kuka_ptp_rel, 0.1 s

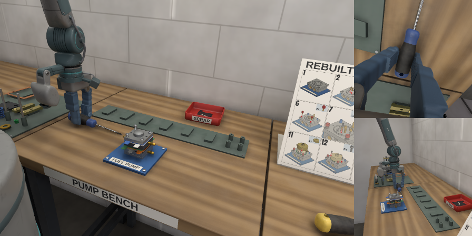R joints -14 41 121 -1 17 -74, 469 104 20, 0 0 -100, -100 2 0, 31. Torso joints 291. Base. Camera -52 -417 372, 85 30 -43, 36 -93 7

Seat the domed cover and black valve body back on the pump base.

PTP_REL {A1 -0.08, A2 0.11, A3 -0.05, A4 -0.26, A5 -0.12, A6 0.64}
GRIP(46.0)
